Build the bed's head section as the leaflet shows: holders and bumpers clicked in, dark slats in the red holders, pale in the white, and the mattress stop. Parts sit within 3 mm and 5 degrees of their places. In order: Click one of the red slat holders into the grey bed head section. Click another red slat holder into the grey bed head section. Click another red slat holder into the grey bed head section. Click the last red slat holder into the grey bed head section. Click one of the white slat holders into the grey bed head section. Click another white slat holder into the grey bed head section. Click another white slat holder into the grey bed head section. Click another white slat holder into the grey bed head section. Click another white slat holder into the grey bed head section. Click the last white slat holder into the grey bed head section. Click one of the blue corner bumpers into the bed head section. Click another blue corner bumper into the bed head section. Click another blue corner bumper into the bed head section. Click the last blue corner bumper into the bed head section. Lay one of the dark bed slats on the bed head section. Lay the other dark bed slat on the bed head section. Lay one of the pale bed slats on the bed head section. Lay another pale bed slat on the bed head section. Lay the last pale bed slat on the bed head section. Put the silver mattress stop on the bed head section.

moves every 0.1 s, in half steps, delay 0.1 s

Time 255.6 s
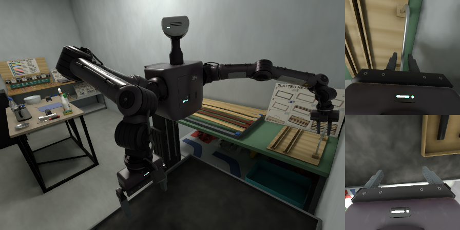C523 R476602335500600500427500432110e427510388 L699635451512598488569483430030e618546481

L496500504
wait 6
L496500504
hold
hold
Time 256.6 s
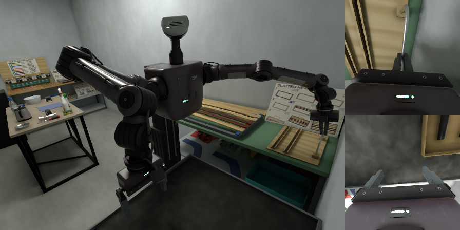C523 R476602335500600500427500432110e427510388 L698635451512598487569482430007e618547481

L496490504
L496476504
L496452502
L494434504500502498500
L489432515500504498500
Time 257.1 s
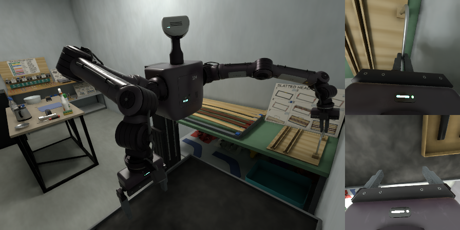C523 R477602335500600500427500432110e427510388 L699628451512598487569483430007e617540480

L480440528500508500500
L469462546500512502500
L461482567500518500500
L452492588500522500500
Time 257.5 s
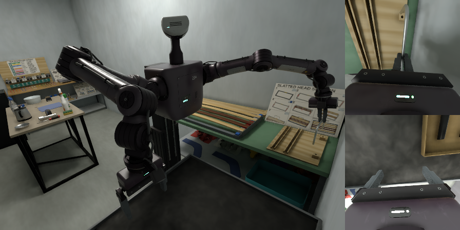C523 R476602335500600500427500432110e427510388 L695618457511598487565482426007e614532476

L445494602500526500500
L442498608500528500500
L440498611502528500500e496478506
L440498611502530502500e502464526
